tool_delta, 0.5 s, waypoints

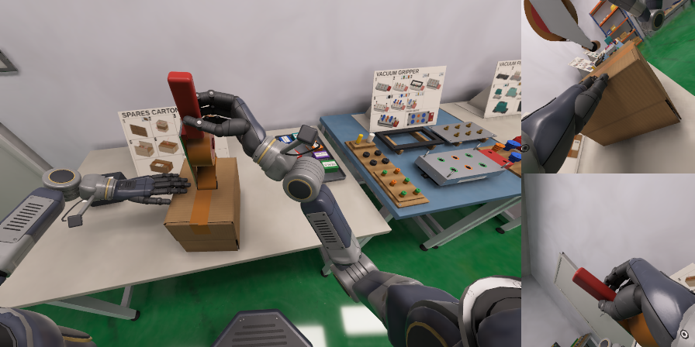R -121 166 304, -97 -19 -13, -5 -37 93, 16, tips 14 30 125, 22 63 125, 5 60 124, -13 58 121, -27 59 109. L -309 503 334, 37 92 13, -89 39 -23, 29, tips 55 -104 74, 27 -143 97, 4 -153 102, -18 -145 98, -40 -123 85. Base. Head -3 47. Camera 1409, 0 73 68, 100 0 0

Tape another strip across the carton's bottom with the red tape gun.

R499514495498500505485t493531487i499489496m500490496r500497499l500500500 L500505507494501500485t501500500i499507507m501513512r500500499l500500500 B500500500
